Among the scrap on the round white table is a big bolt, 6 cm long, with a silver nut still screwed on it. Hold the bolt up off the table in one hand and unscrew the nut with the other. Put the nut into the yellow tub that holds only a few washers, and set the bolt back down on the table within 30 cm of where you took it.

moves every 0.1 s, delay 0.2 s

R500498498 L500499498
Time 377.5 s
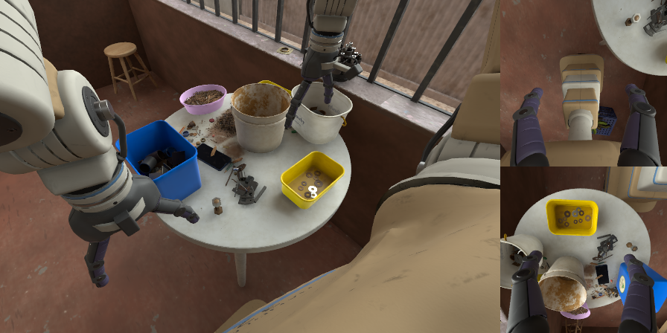C550 R534586370500600500426500433126t500426646i500574647e573497333 L462588284500600500574500567126t500575646i500426647e426507245

hold
R502498498500502501500
R504497498500504502500
R507497497499506504500
R509496496498509505500
R511497494497511507500e520507495
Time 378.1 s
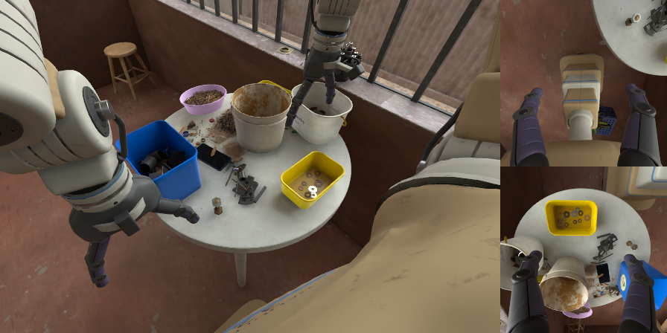C550 R535586369498600500423498436126t500426646i500574647e574497333 L462588284500600500574500567126t500575646i500426647e426507245

R511497493496513509500
R509499490494514510500
R507501488492516511500e528519494
R503503486491516513500e528524494
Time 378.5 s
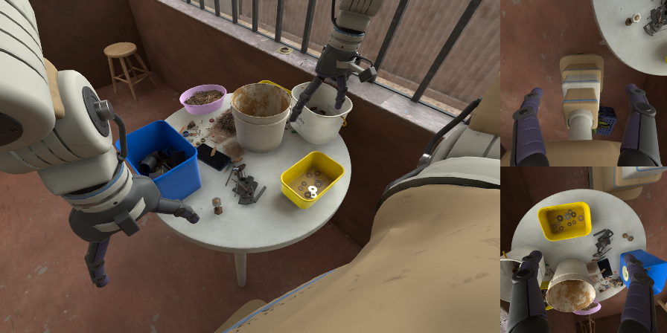C550 R539585368486599495415486450126t500426646i500574647e584501330 L462588284500600500574500567126t500575646i500426647e426507246

R497505483489515515500e528530495
R491507481487515516500e526536497
R484509480484514517500e521541500
R478511480483513516500e515546503
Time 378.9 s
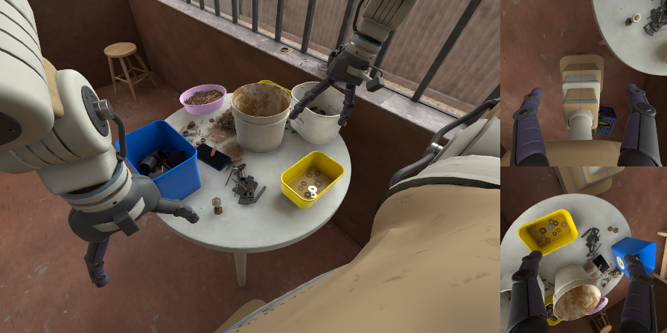C550 R539587362465593486411463474126t500426646i500574647e597511328 L462588284500600500574500567126t500575646i500426647e426507245

R471513480481511515500e508548507
R464514479480510513500e500549511
R459514478479508510500e491547514
R452513477479505508500e481545519
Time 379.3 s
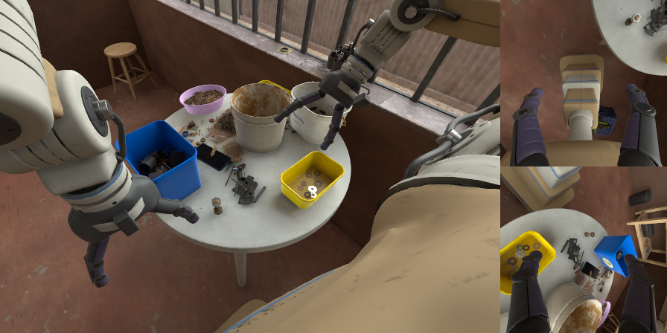C550 R528592354443577472419441503126t500426646i500574647e603529329 L462588284500600500574500567126t500575646i500426647e425507245

R447512474478502505500e471541523
R443507472481498502500e462532526
R442503469483496498500e455523527
R444499467487494494500e450512526
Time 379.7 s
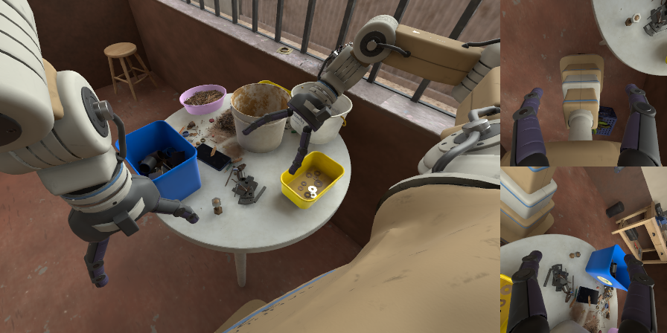C550 R508598343435561454425439526126t500426646i500574647e596547336 L462588284500600500574500567126t500575646i500426647e425507245

R448496466490492491500e445502525
R454495468495491488500e443490522
R461495471499491486500e443480518
R468495476504492484500e444471513
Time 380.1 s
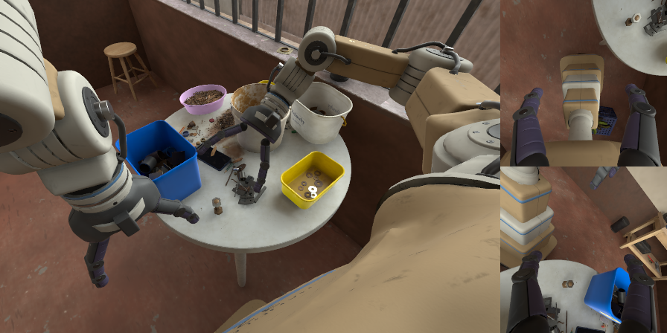C550 R486598329446557438417452528126t500426646i500574647e576553346 L462588284500600500574500567126t500575646i500426647e426507245

R475496482508494482500e446463508
R482496490512497481500e451458503
R488495499515499482500e456456496
R492494506517501483500e460455491
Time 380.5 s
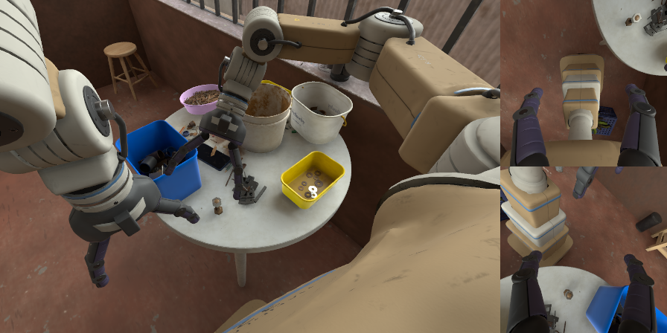C550 R475597321468572438405472516126t500426646i500574647e553542351 L462588284500600500574500567126t500575646i500426647e426507245

R496493513518504484500e466456487
R499490518520506486500e471457484
R501487522520506488500e476460482
R502485524519507489500e479463480
